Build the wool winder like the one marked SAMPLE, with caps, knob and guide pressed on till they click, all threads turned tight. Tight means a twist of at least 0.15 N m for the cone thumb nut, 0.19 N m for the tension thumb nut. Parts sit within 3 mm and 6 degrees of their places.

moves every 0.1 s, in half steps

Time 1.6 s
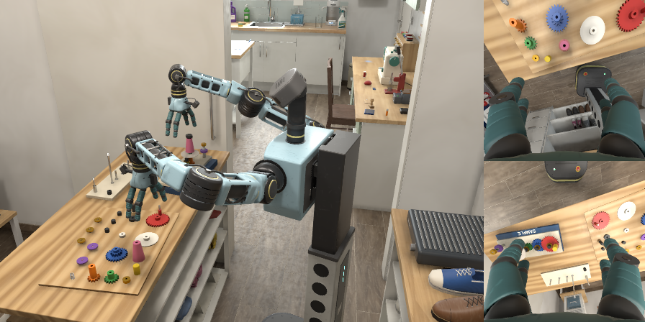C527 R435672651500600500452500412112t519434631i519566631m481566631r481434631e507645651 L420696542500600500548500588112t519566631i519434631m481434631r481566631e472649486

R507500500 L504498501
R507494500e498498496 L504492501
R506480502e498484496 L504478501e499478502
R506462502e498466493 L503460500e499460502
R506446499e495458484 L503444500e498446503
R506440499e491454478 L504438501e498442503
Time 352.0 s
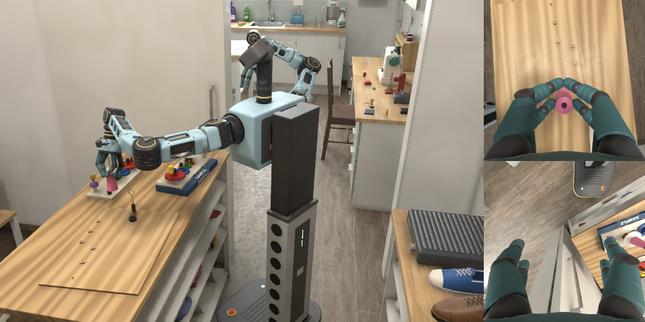C527 R510658769500600500433500425112t519434631i519566631m481566631r481434631e577639758 L366702614486590459406501534000t519505631i519492630m481480631r481520631e418664572

L433466617500564503500
L433466617500564503500
L435466619500566503500
L435466619500566503500
L435464619500566503500
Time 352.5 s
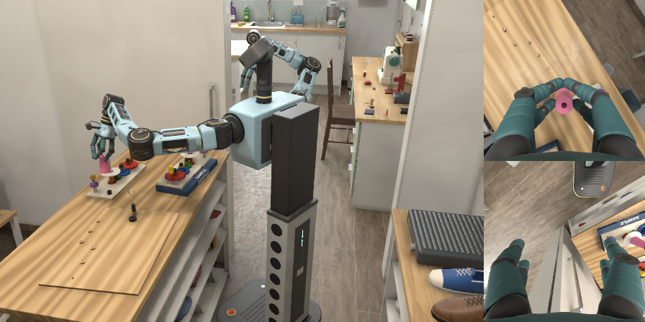C527 R510658769500600500433500425112t519434631i519566631m481566631r481434631e577639758 L351696639469590470431501573000t519505631i519492630m481480631r481520631e409664591

L435466619500564503500
L435466619500564503500
L435470619502564504500
L436478617503564502500
L441490610502560504500i500504499
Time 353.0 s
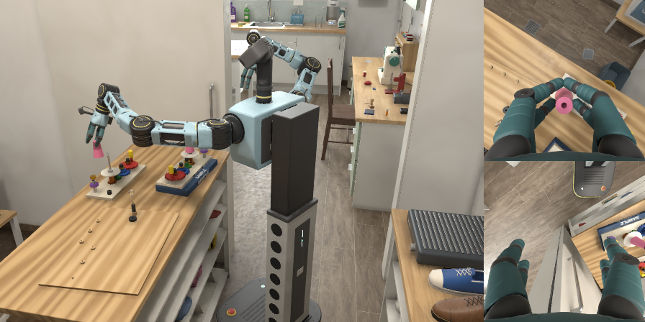C527 R510658769500600500433500425112t519434631i519566631m481566631r481434631e577639758 L337690665460591487471501596000t519505631i519492630m481480631r481520631e407660612

L448502598502554504500
L456510580502544504500
L468510556502532504500
L479508535500520503500
L489504514500512503500
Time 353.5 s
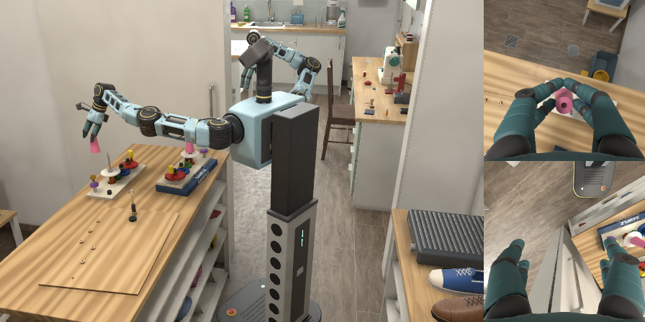C527 R510658769500600500433500425112t519434631i519566631m481566631r481434631e577639758 L330692680457590498497500600000t519505631i519492631m481480631r481520631e410657630

hold
hold
hold
hold
hold
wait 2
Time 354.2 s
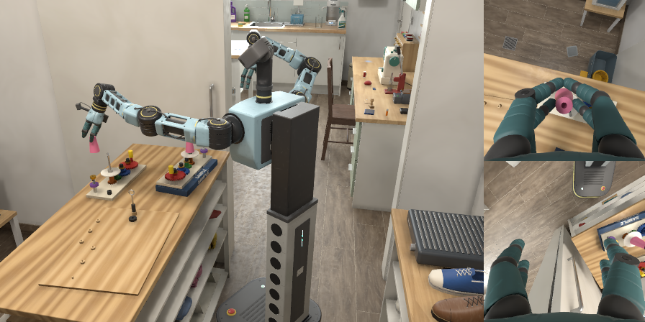C527 R510658769500600500433500425112t519434631i519566631m481566631r481434631e577639758 L329692680456590499498500600000t519505631i519492631m481480631r481520631e411657631

L505498494
hold
hold
hold
hold
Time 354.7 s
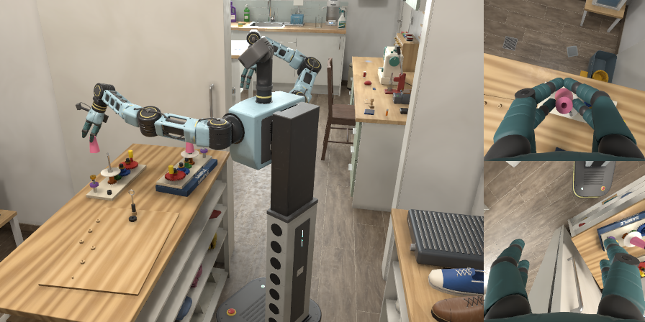C527 R510658769500600500433500425112t519434631i519566631m481566631r481434631e577639758 L329692680456590499498500600000t519505631i519492631m481480631r481520631e410657630

hold
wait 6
L512500501t500499499
L521502505
L534504511
L547506514t500498499i500503498
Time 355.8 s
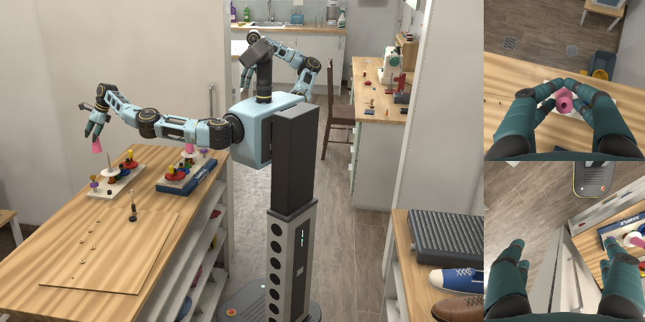C527 R510658769500600500433500425112t519434631i519566631m481566631r481434631e577639758 L333693681456590499498500600000t519506630i519493631m481480631r481520631e409658628

L553508516
L553508516
L542508514i500503499
L528508509
L516508505
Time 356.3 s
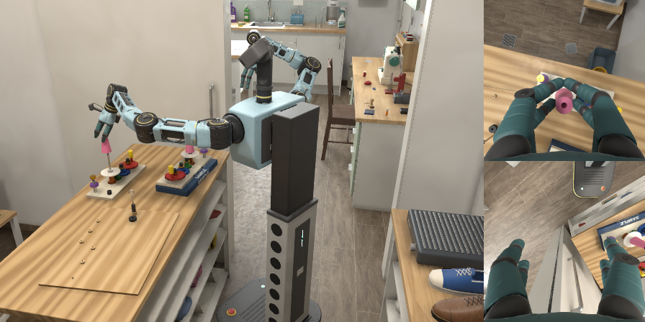C527 R510658769500600500433500425112t519434631i519566631m481566631r481434631e577639758 L341694685456590499498500600000t519506630i519492630m481480631r481520631e408661623

L507510500
L504514498
L502518497
L502530497
L502546497
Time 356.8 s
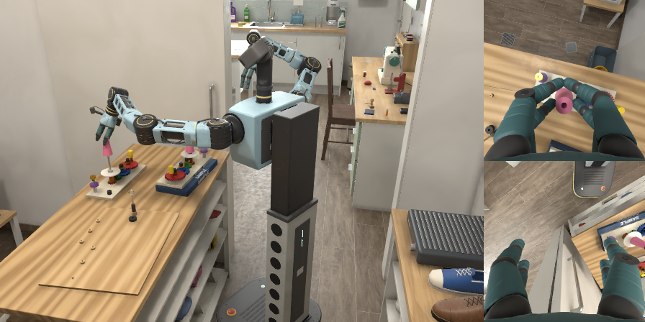C527 R510658769500600500433500425112t519434631i519566631m481566631r481434631e577639758 L342699685456590499498500600000t519506630i519492630m481480631r481520631e408662623

L501562498i500504499
L502574497
L502576497
L502572497
L502554497
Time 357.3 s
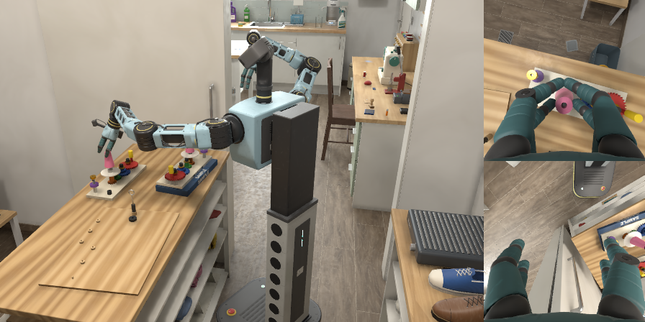C527 R510658769500600500433500425112t519434631i519566631m481566631r481434631e577639758 L342714685456590499498500600000t519506630i519493631m481480631r481520631e408668621

L501536498
L502520497
Li500503499
hold
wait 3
L500500500
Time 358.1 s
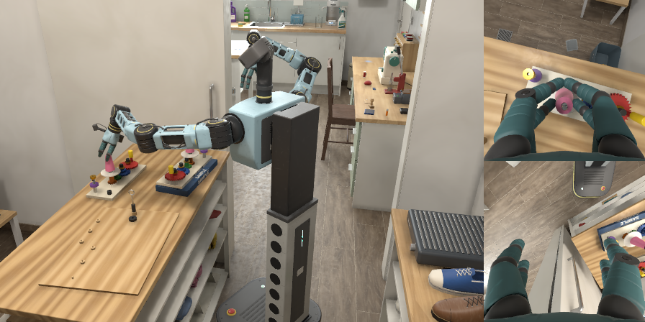C527 R510658769500600500433500425112t519434631i519566631m481566631r481434631e577639758 L342717685456590499498500600000t519506630i519493631m481480631r481520631e408670621

hold
hold
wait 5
Lt500499500i500501499m500504499r500496499
Lt500510501i500492500m500498500r500501500
Lt500520501i500481501m500492500r500508500
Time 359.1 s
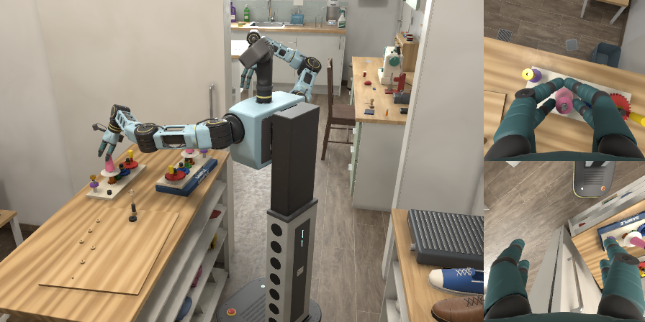C527 R510658769500600500433500425112t519434631i519566631m481566631r481434631e577639758 L341717685456590499498500600000t519507631i519491631m481479631r481520631e408670622

Lt500523500i500478500m500491500r500510500
L502492497t500516500i500483500m500492500r500509500
L502482497
L504464491502502501500m500498500r500502500
L507450483500506503500
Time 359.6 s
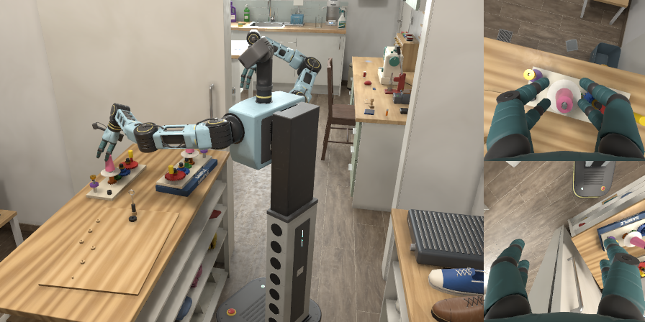C527 R510658769500600500433500425112t519434631i519566631m481566631r481434631e577639758 L342715685456590500498500600043t519530631i519470631m481470631r481530631e408669621

L517442463500512507500
L527446440500520510500
L539460417502530514500
L548478398503538517500
L551498386503542520500
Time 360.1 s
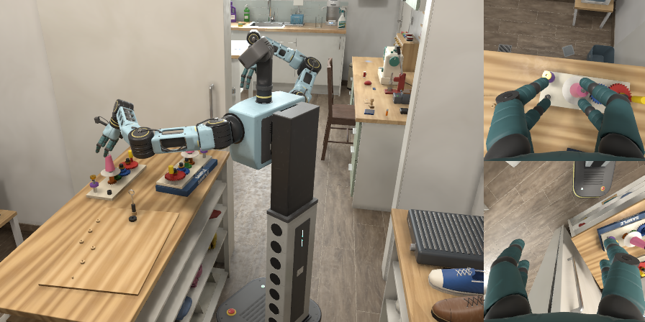C527 R510658769500600500433500425112t519434631i519566631m481566631r481434631e577639758 L347706673449586508514499599044t519530631i519470631m481470631r481530631e408667599

L554512383503542520500
L557522383506544519500
L557526383507544518500
L557526383508544516500
L558526381510544517500
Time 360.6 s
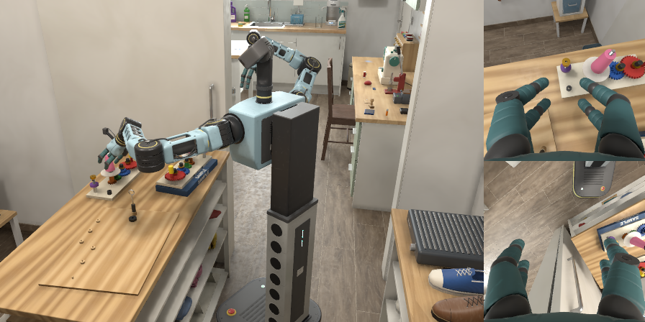C527 R510658769500600500433500425112t519434631i519566631m481566631r481434631e577639758 L358709649443577528544500590044t519530631i519470631m481470631r481530631e423663565

L558526381511544516500e628446391
L557526383511544516500e629442413
L555524389513542512500e618446438
L548524394513538512500e605456456
L542524396512534514500e601494460
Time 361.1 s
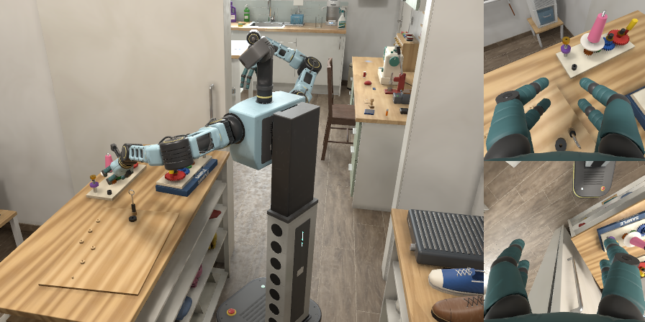C527 R510658768500600500433500425112t519434631i519566631m481566631r481434631e577639758 L370715627448568551570499572044t519530631i519470631m481470631r481530631e449652547

L536532395512532514500
L534542403513530512500
L533552422516528509500e584614480
L528550446512524507500e554598495
L519540467506518505500
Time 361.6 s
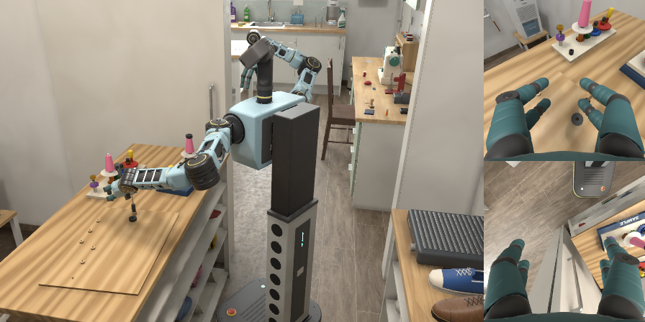C527 R510658768500600500433500425112t519434631i519566631m481566631r481434631e577639758 L376723608455559567583499556044t519530631i519470631m481470631r481530631e467667541

L513526482503510502500
hold
hold
hold
hold
L501510498
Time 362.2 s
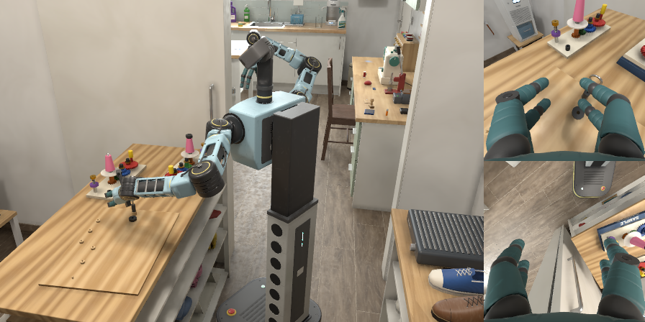C527 R510658769500600500433500425112t519434631i519566631m481566631r481434631e577639758 L378727606457557570585499552044t519530631i519470631m481470631r481530631e469672542

L501522498499502502500
L503540500
L507554500
L518556509
L529554514
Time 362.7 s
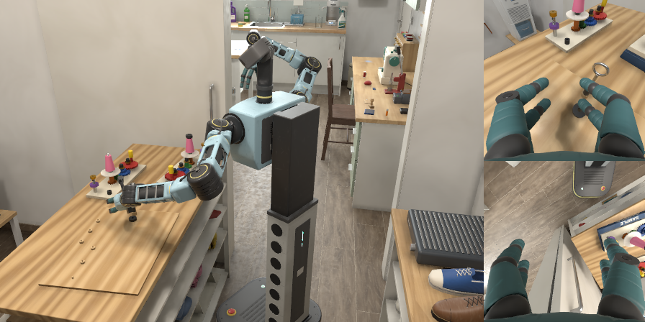C527 R510658769500600500433500425112t519434631i519566631m481566631r481434631e577639758 L378734606458557570586500552044t519530631i519470631m481470631r481530631e468675542

L539548521
L539544521
L530542517
L520542510
L510536503
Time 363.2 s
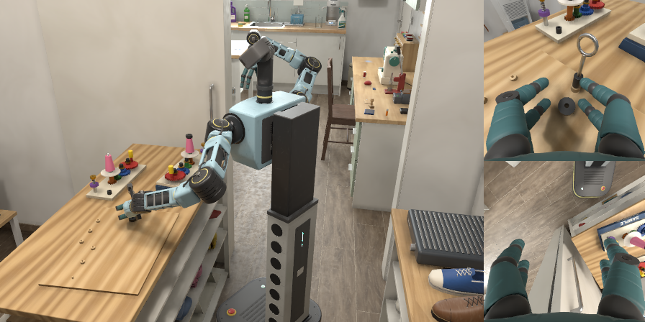C527 R510658769500600500433500425112t519434631i519566631m481566631r481434631e577639758 L385745611458557570586500552044t519530631i519470631m481470631r481530631e470678543

L504526501
hold
hold
hold
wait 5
Lt500495500i500505500m500505500r500495500
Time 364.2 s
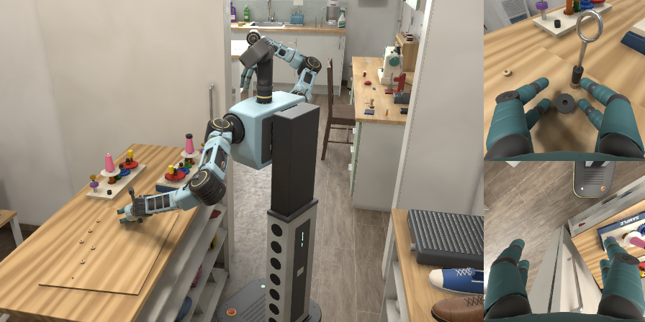C527 R510658769500600500433500425112t519434631i519566631m481566631r481434631e577639758 L385748611458558570586500552044t519530631i519470631m481470631r481530631e470680544

hold
Lt500495500r500495500
Lt500494500i500505500m500505500r500495500
Lt500495500i500505500m500505500r500495500
Lt500495500i500505500m500505500r500495500
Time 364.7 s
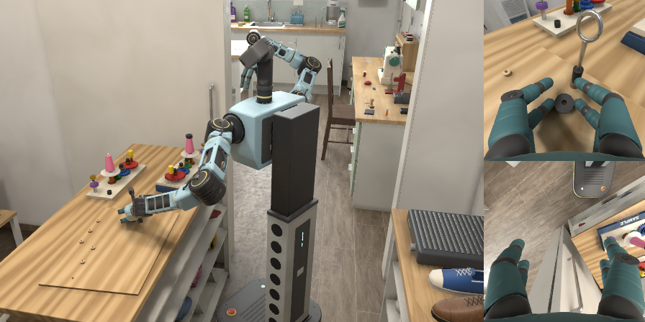C527 R510658769500600500433500425112t519434631i519566631m481566631r481434631e577639758 L385748611458558570586500552028t519521631i519477631m481477631r481523631e470680544

Lt500494500i500505500m500505500r500495500
Lt500495500i500505500m500499500r500500499
Lt500494500i500505500m500499500r500501500
Lt500494500i500505500
Lt500494500i500505500
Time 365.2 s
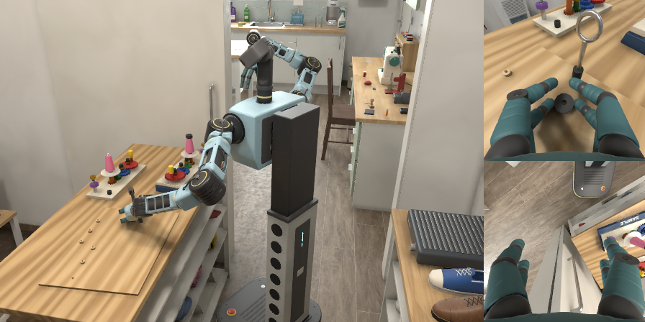C527 R510658769500600500433500425112t519434631i519566631m481566631r481434631e577639758 L385748611458558570586500552013t519513631i519484631m481477631r481523631e470680544

Lt500494500i500505500m500501500
Lt500494500i500505500r500499500
Lt500494500i500505500
Li500505500
Li500505500
Li500505500
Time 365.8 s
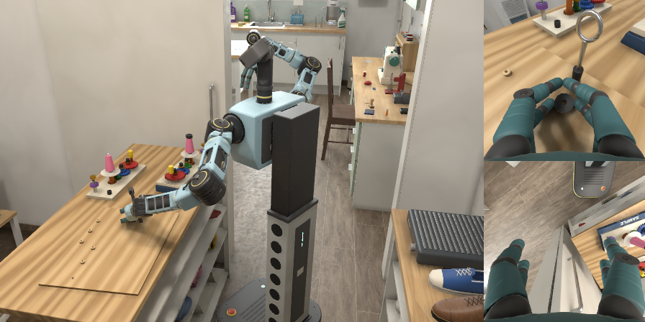C527 R510658769500600500433500425112t519434631i519566631m481566631r481434631e577639758 L385748611458558570586500552000t519505632i519491631m481477631r481523631e470680544

Li500505500
Lt500496498i500505498m500506499r500494499
L502498501m500507498r500494498
L502492501t500494498i500505497r500494498
L503484500t500495498
L501474498
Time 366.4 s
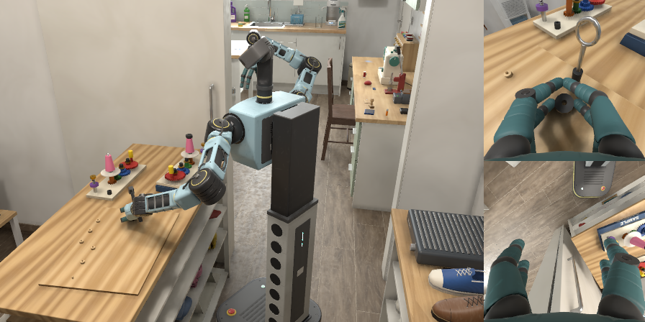C527 R510658769500600500433500425112t519434631i519566631m481566631r481434631e577639758 L385747611458558570586500552000t519504631i519492631m481478631r481522631e470679543

L501466498
L503466500
L503472500i500505498
L502482501t500497499
hold
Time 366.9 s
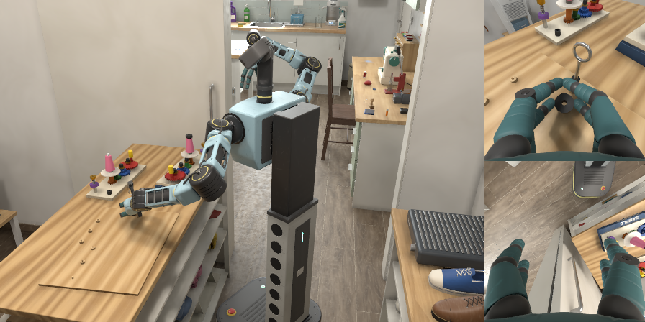C527 R510658769500600500433500425112t519434631i519566631m481566631r481434631e577639758 L386741611458558570586500552000t519504631i519491631m481478631r481522631e470676542

hold
Lt500497498i500504498
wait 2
L496494495
L492486491i500504498
L486466489t500498499
L484444488
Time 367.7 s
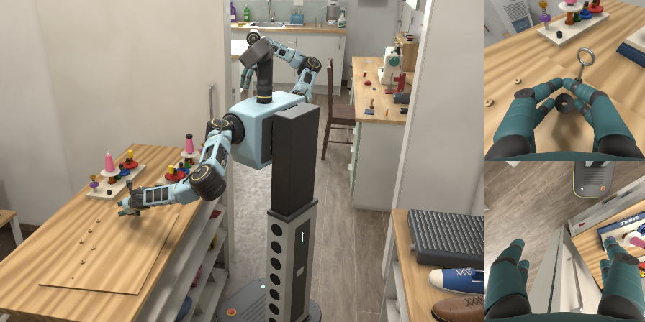C527 R510658769500600500433500425112t519434631i519566631m481566631r481434631e577639758 L384739610458558570586500552000t519504631i519491631m481478631r481522631e470675542

L485416497498500499500
L488394506497498498500
L484388525494498495500e481430496
Re500502500 L477394545489496494500e460424503
L463414570486492492500e429424512
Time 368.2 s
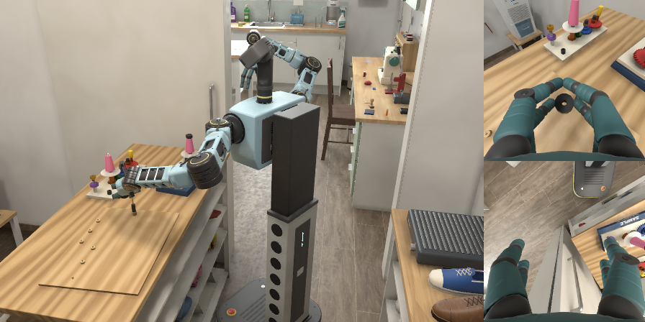C527 R510658768500600500433500425112t519434631i519566631m481566631r481434631e577639758 L380719612458561567585500553000t519504631i519491631m481478631r481522631e467662541

L452438592484490491500e398434527
L443456607487488491500
L440470615490488493500
L439474616494486495500i500503498
L440476615495486496500
